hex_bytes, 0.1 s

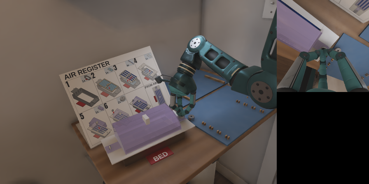R 109 442 597, -5 100 -2, 85 5 52, 0, tips 0 -6 152, 5 3 152, -5 3 152. Base. Camera 525, -6 49 87, 99 12 0

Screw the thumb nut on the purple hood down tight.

8028018077FA800A86F2D8007AB83A86083A8597A083985E800800800
